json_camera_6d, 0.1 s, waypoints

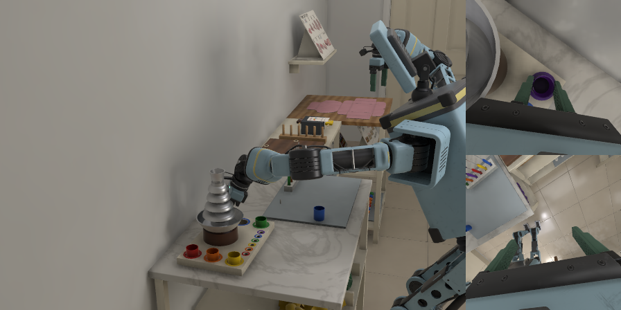R 610 -290 2167, 4 94 33, 58 -29 76, 110. L -37 215 1871, -45 84 29, -4 -35 94, 39. Base. Camera 1676, -4 -94 -34
{"right": {"position": [0.610, -0.290, 2.167], "rotation": [-0.811, -0.165, 0.561, 0.584, -0.289, 0.759], "gripper": 0.110}, "left": {"position": [-0.037, 0.215, 1.871], "rotation": [-0.892, -0.412, -0.186, -0.035, -0.346, 0.938], "gripper": 0.039}, "base": [0.000, 0.000, 0.000]}

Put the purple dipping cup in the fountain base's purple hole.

{"right": {"position": [0.609, -0.290, 2.167], "rotation": [-0.811, -0.168, 0.560, 0.584, -0.296, 0.756], "gripper": 0.110}, "left": {"position": [-0.037, 0.215, 1.871], "rotation": [-0.888, -0.419, -0.187, -0.033, -0.347, 0.937], "gripper": 0.054}, "base": [0.000, 0.000, 0.000]}
